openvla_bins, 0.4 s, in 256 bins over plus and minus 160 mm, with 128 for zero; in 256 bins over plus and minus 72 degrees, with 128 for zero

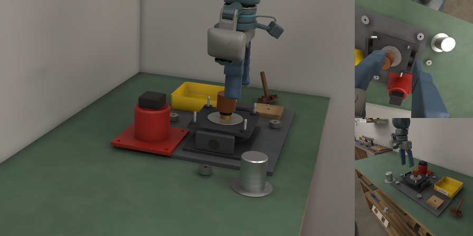R 112 -52 1082, -4 93 36, -32 33 -89, 64. Camera 488, 4 -93 -36

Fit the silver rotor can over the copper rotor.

139 178 77 128 128 128 182
